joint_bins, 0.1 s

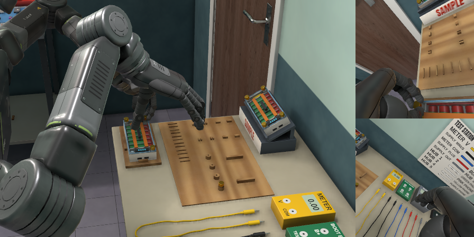R joints 125 56 -75 114 -91 99 -123, 434 -229 357, 0 0 -100, 100 0 0, 96, tips 15 -12 123, 21 106 124, 4 106 125, -13 107 122, -28 104 102. L joints 114 64 -124 126 48 -74 100, 454 305 50, -1 0 -100, -89 -46 1, 3, tips 16 -39 123, 25 -57 125, 5 -57 124, -10 -41 57, -21 -40 52. Torso joints 217. Base. Camera 299 -1028 856, 16 84 -52, 98 -19 0

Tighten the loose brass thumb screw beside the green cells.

128 128 128 128 128 128 128 255 128 128 128 128 128 128 128 128 128 128 128 128 128 128 128 130 138 127 124 137 152 85 0 128 131 130 128 127 129 128 127 129 128 128 128 128 128 128 128 128 128 128
